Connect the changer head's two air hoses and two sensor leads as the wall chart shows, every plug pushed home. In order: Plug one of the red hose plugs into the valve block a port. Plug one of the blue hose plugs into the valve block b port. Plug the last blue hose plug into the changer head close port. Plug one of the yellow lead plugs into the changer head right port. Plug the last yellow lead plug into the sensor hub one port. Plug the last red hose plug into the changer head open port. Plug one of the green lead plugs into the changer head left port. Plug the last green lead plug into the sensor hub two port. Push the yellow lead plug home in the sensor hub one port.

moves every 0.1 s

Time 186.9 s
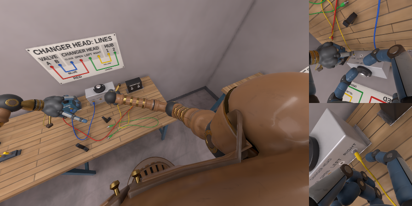C554 R405683395471574560532567433000t500528637i530500679m500477593r471500679e528649342 L365652347541581542443559442022t500521661i645500659m500480661r356500659e331602211

R516458486 L536504520496515505500t500497498i496500504m500505497r504500503e496485547
R528460492499500499500t500507484 L539505521496516506500t500501501i501500499m500498502r497500498
R540467500498500499500 L539505521495516507500t500501502r498500499
R548477507497500499500 L539505521496516507500r498500498
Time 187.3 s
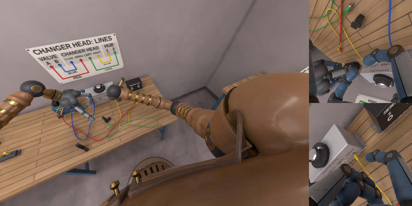C554 R419667393471575559533566432000t500527637i530500679m500477592r471500679e536648343 L382655356542587525425549455023t500521663i643500660m500479662r354500658e330596233

R551485512497500499500t500507485 L539505522497517507500i504500497e510489555
R552489514497501499500t500507487 L539505521497517507500e513488555
R552490515497501499500 L539504521497516507500i502500498e517488556
R552491515497500499500 L538505521498516507500e520489554
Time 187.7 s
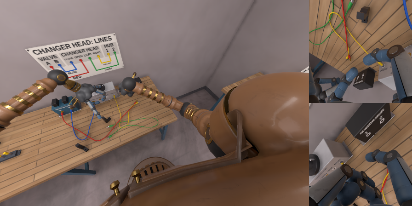C554 R441662399471578556533563429000t500528637i530500679m500477593r471500679e552651340 L398658365537592510411539474024t500522663i646500657m500478663r354500657e335591256

R552491515497500499500t500507486 L538505521499516507500e523490552
R552491515497500498500t500507485 L539505521499516507500e527491552
R553490516497500498500 L539505521500516508500e530492550
R553491516497500499500 L539505521501516508500e532492547
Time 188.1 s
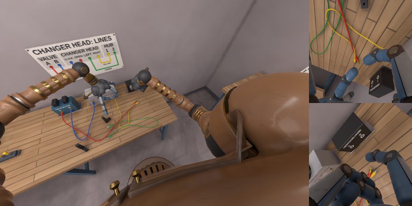C554 R464658406472580552534559427000t500528637i530500679m500477592r471500679e567651336 L415661374528596500404528498024t500522663i646500657m500478663r354500657e346586278

R552491515497500499500 L539505521501516507500e535494545
R551490515497501499500 L538507521501516507500e537495542
R550490515497501499500t500507487 L538509520502516508500e540495541
R550491514497500499500 L538510520502516508500e541498536
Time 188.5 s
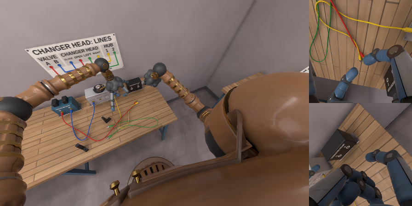C554 R486655413473583549534556425000t500528637i530500679m500477593r471500679e580650332 L431665384517598495404517523024t500522663i646500657m500478663r354500657e362583297

R550490514497500499500e536482500 L537512520503516507500e543499534
R550490514497500499500t500507486e538479502 L537515520504516507500e544501531
R550490515497500499500t500507485e539476501 L536515519504516507500e544503527
R550490514497500499500e539473500 L532515517504515506500e541504523
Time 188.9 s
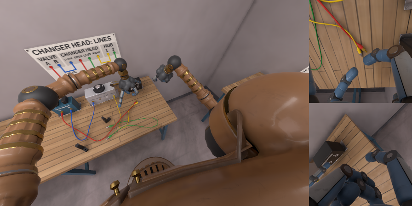C554 R509651420474585546535552422000t500528637i530500679m500477592r471500679e596642330 L447672393505600496412506547024t500522663i646500657m500478663r354500657e381583310

R550490514497500499500e532478497 L528513515504512504500e536503518
R549490514 L521510510503509503500
R548490514498500499500 L514507507503507503500
R543491512497500499500t500507487 L507503503
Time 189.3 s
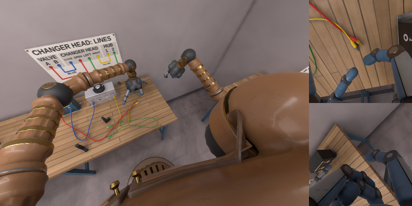C554 R531647427475587542536549420000t500528637i530500679m500477593r471500679e608635327 L455676398500600499419500559024t500522663i646500657m500478663r354500657e393584316

R537492510e520481499
R529493508499500499500e523476499
R522494505499500499500t500507486e515482500
R511497502t500507485e505493501
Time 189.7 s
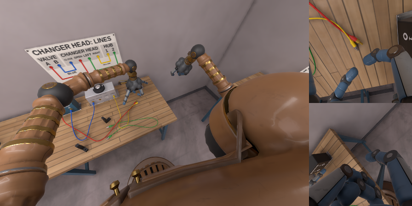C554 R543645430476588540536547419000t500528637i530500679m500477592r471500679e617627326 L455676398500600500419500559024t500522663i646500657m500478663r354500657e393584316

hold
R499499499
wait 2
Rt500507487
R499498498 L499499498
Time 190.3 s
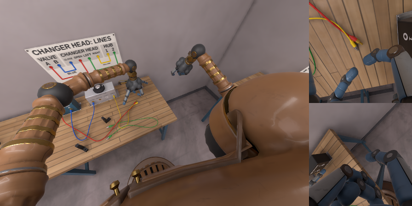C554 R543645430476588540536547419000t500528637i530500679m500477593r471500679e618626326 L455676398500600500419500559024t500522663i646500657m500478663r354500657e393584316

R498498497 L498499498
Rt500507486
L499499498
Rt500506485
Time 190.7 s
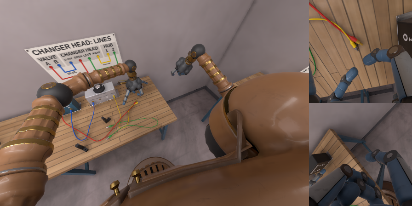C554 R543645430476588540536547419000t500528637i530500679m500477592r471500679e618626326 L455676398500600500419500559024t500522663i646500657m500478663r354500657e393584316

hold
L501503498500502500500
Rt500507485 L503513497500506500500
Rt500507486 L506525496500509500500
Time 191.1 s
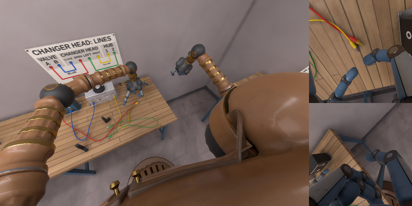C554 R543645430476588540536547419000t500527637i530500679m500477592r471500679e617626326 L456681398500600500423500564024t500522663i646500657m500478663r354500657e393586316

R499499499 L508534496500512501500e518519503
L508538496500512501500e520520503
L506537496500509500500e518519502
Rt500507485 L502532497500505500500
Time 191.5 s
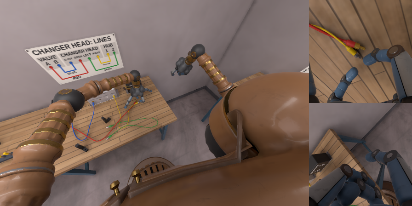C554 R542645430476588540536547419000t500528637i530500679m500477592r471500679e617626326 L459698397499600498434501575024t500522663i646500657m500478663r354500657e400594317

L501523498
L498515497
L494506495
L492501492
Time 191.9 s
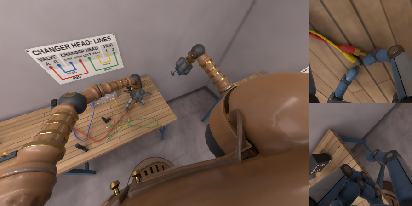C554 R542645430476588540536547419000t500527637i530500679m500477592r471500679e617626326 L457703395499600499434500575024t500522663i646500657m500478663r354500657e401599316

Rt500507487 L491499491
L493499492
L495500495501500499500
Rt500507486 L499501498
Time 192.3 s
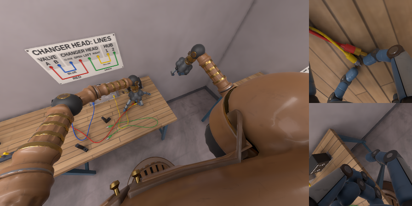C554 R542645430476588540536547419000t500528637i530500679m500477592r471500679e617626326 L455704393500600500434500575024t500522663i646500657m500478663r354500657e396599314

Rt500507485
hold
hold
hold
